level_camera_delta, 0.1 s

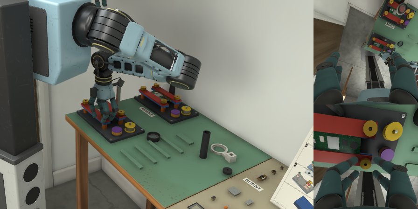R -141 691 1253, 0 100 1, 71 0 -71, 33, tips 19 -24 131, 19 25 131, -19 24 131, -19 -24 131. L -232 321 1450, 0 100 0, 86 0 -50, 112, tips 19 66 131, 19 -66 131, -19 -66 131, -19 66 131. Base. Camera 759, 4 45 89, 100 -8 0

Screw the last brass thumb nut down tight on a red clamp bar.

R505500497499422499499t500500500i500500500m500499500r500500500 L500500500 B500500500
